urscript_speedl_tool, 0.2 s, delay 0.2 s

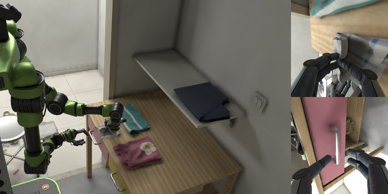R -250 1414 1481, 67 56 49, -45 83 -32, 34, tips 0 -26 146, 12 25 147, -12 25 147. L -104 1314 1500, -34 69 64, 32 72 -62, 0, tips 0 6 142, 12 -8 145, -12 -7 145. Base. Camera 2104, 6 58 81, 99 -10 0

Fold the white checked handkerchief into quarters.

speedl(in_tool([0.000, 0.000, 0.000, 0.00, 0.00, 0.00]), a=5) # right
rq_move(186) # right
set_thumb([0.000, 0.000, 0.000]) # right
set_index([0.000, 0.000, 0.000]) # right
set_middle([0.000, 0.000, 0.000]) # right
speedl(in_tool([0.000, 0.000, 0.000, 0.00, 0.00, 0.00]), a=5) # left
rq_move(255) # left
set_thumb([0.000, 0.000, 0.000]) # left
set_index([0.000, 0.000, 0.000]) # left
set_middle([0.000, 0.000, 0.000]) # left
set_base([0.000, 0.000, 0.00])
